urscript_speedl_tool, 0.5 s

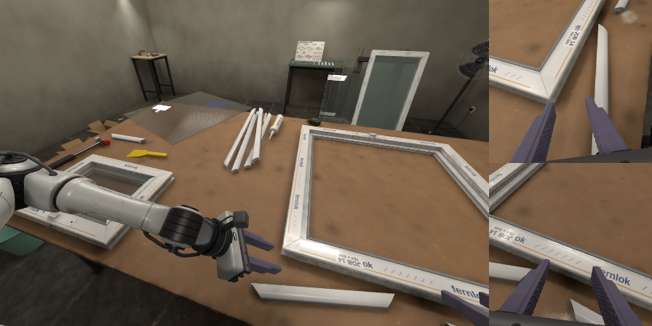R 452 446 125, 3 71 71, 100 0 -4, 64. L 68 477 225, 69 71 13, 18 0 -98, 47. Base. Head 17 38. Camera 572, 0 61 79, 100 0 0

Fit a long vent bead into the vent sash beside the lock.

speedl(in_tool([0.000, 0.000, 0.000, 0.00, 0.00, 0.00]), a=5) # right
rq_move(128) # right
speedl(in_tool([0.089, 0.130, 0.153, -0.30, 0.00, 0.30]), a=5) # left
rq_move(162) # left
set_base([0.000, 0.000, 0.000])
set_head([0.00, 0.00])
